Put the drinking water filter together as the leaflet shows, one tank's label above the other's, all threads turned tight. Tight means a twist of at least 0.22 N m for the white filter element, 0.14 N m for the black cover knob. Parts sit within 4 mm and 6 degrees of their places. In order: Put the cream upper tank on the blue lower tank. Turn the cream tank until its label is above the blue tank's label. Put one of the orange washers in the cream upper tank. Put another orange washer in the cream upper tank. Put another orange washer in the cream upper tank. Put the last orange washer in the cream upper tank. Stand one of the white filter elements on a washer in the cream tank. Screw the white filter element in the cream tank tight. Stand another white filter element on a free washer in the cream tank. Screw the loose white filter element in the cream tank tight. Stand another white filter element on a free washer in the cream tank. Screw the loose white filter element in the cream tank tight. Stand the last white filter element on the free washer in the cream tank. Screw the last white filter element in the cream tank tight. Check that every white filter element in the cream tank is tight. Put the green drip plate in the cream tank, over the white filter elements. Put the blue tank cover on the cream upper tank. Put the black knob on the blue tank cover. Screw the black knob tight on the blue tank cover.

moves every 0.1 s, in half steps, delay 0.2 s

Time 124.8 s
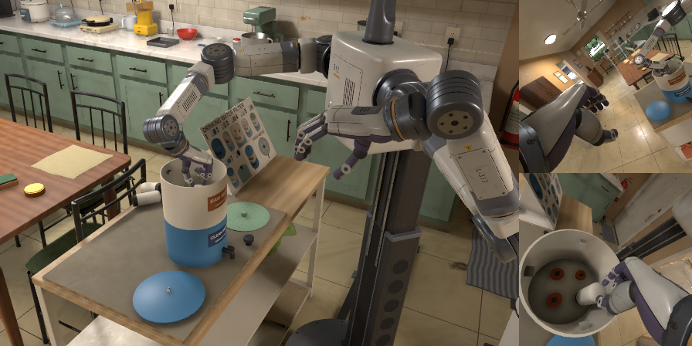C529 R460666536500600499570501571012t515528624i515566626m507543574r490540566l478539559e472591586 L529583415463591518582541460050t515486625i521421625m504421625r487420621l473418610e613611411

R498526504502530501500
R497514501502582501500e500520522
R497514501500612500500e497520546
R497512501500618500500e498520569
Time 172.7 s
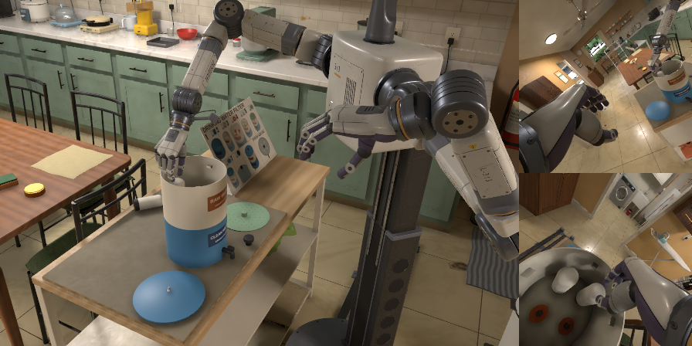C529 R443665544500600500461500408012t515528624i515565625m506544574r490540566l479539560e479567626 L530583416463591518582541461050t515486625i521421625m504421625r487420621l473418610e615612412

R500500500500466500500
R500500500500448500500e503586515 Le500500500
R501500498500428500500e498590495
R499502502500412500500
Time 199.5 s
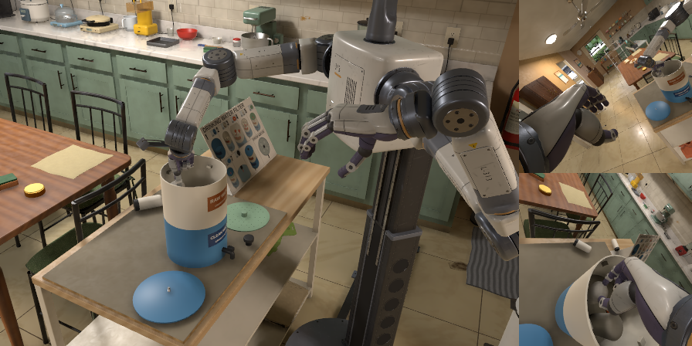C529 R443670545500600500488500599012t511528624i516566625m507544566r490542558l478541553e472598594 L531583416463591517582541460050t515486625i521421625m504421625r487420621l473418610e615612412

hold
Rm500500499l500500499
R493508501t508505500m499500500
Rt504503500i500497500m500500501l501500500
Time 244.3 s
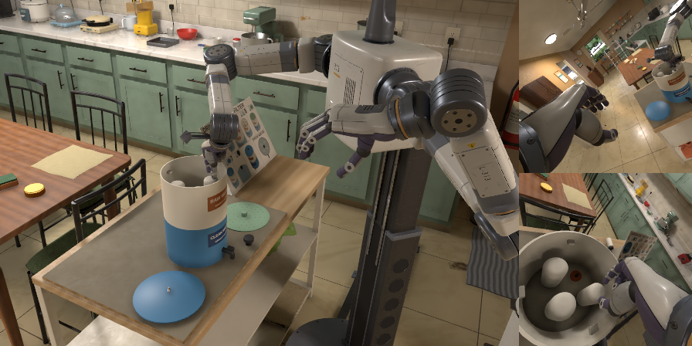C529 R468666553500600500467499594014t510527623i516569625m507544570r490541562l479540556e473597606 L530583416463591517582541460050t515486625i521421625m504421625r487420621l473418610e615612412

R473472538t503486500m499500503r500500502e503450533
R454482566l500500501e511468562
R439480590500502500500t502496500i500503500r500499501
R433480607500504500500m500500501r500499501
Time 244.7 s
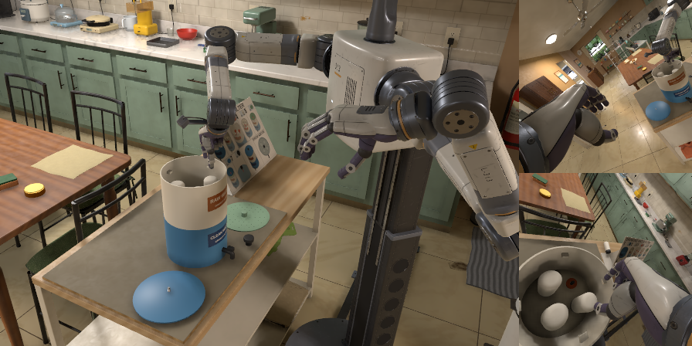C529 R464657558499600500467499594035t513513624i515582625m506544573r490541564l478540558e472584609 L531583416463591518582541461050t515486625i521421625m504421625r487420621l473418610e615612412

R429478614501506503500l501499501
R432480618501508503500r500500501e538484592
R436482618503510504500e539486581
R440488620503512504500e542490576
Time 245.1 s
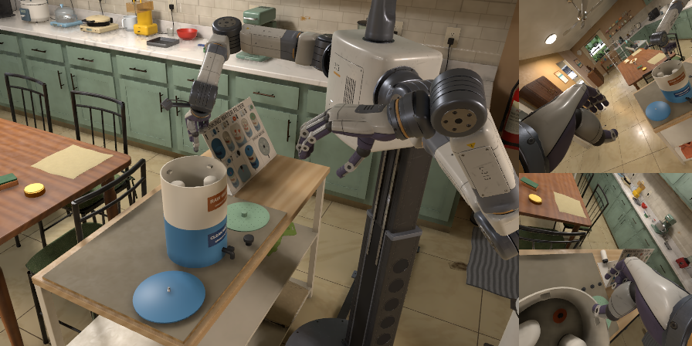C529 R451653579499600500470499595038t515510624i515583625m506544574r490540566l479539559e477580628 L530583417463591517582541460050t515486625i521421625m504421625r487420621l473418610e615612412

R444494620504514505500e540498566
R450498623504518505500e537504555
R456502624505524507500e535508550
R464510621505528507500e531508541
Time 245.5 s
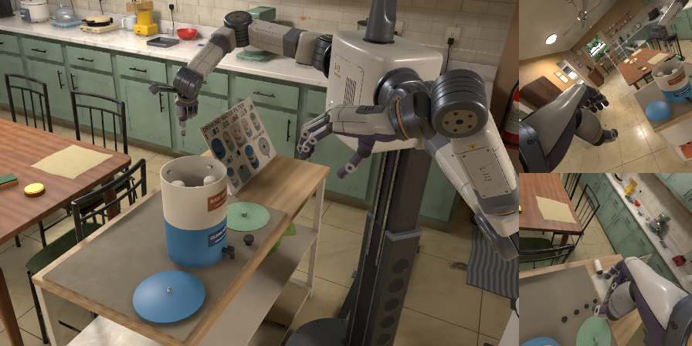C529 R439651604497600502479497598038t515510624i515583625m506544574r490540566l479539560e486578643 L530583416463591517582541461050t515486625i521421625m504421625r487420621l473418610e615612412

R472516619507530508500e525508531
R478522617509532509500
R483526615510536507500
R487532611511540508500
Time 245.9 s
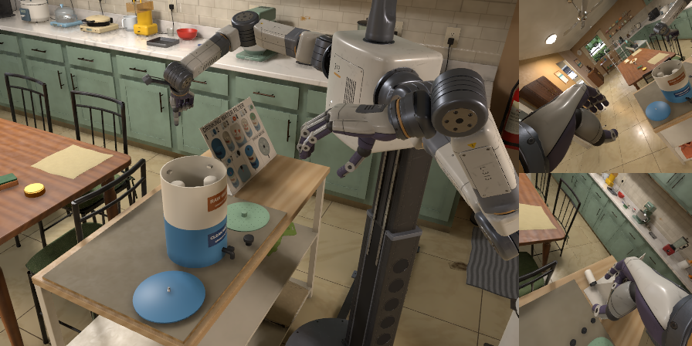C529 R432653629493600507499493600038t515510624i515583625m506544574r490540566l479539560e492580652 L530583416463591517582541460050t515486625i521421625m504421625r487420621l473418610e615612412

R489536607511544508500
R493538605512546506500e489518490
R493538600512546506500e482520479
R492538593515544506500
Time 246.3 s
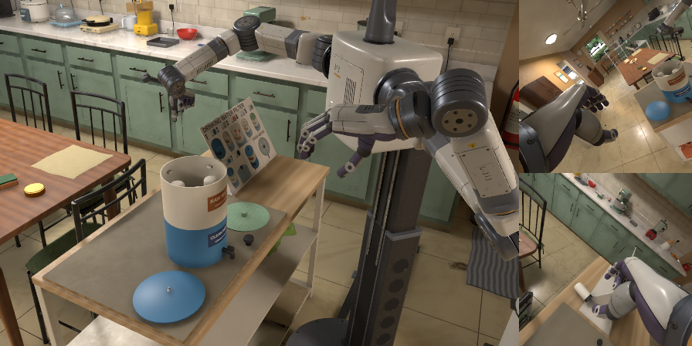C529 R429660652492598516528486595038t515510624i515583625m506544574r490540566l479539560e494584654 L530583416463591517582541460050t515486625i521421625m504421625r487420621l473418610e615612412

R491538586513542505500
R492528568512534504500
R494518551508524502500
R497510528504514500500
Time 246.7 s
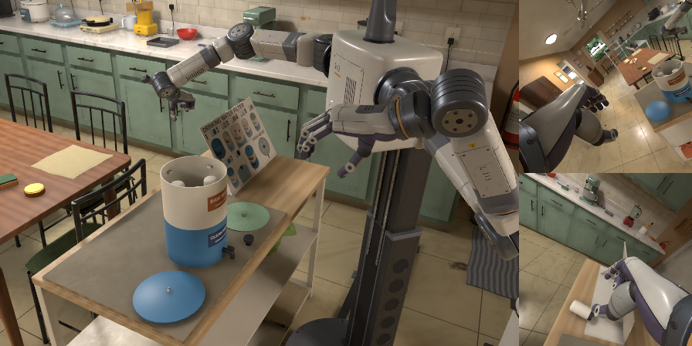C529 R428667671495596527556480581038t515510624i515583625m506544574r490540566l479539560e490589649 L530583416463591517582541460050t515486625i521421625m504421625r487420621l473418610e615612412

hold
hold
hold
hold
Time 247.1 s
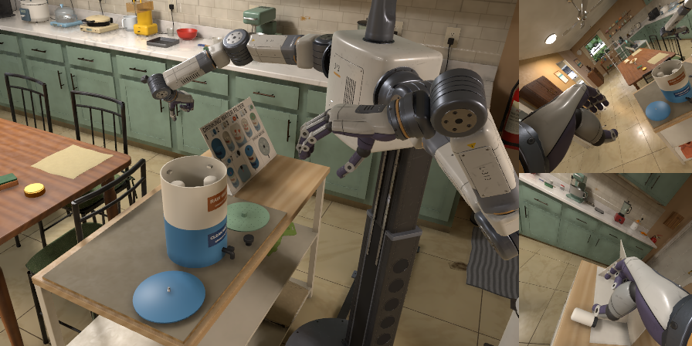C529 R427669676498595530562478575038t515510624i515583625m506544574r490540566l479539560e487594644 L530583416463591517582541460050t515486625i521421625m504421625r487420621l473418610e615612412

R499500502
R500500504 B501501500
R503500508 B502502501
R506500510 B502503502
R508500511 B503503502
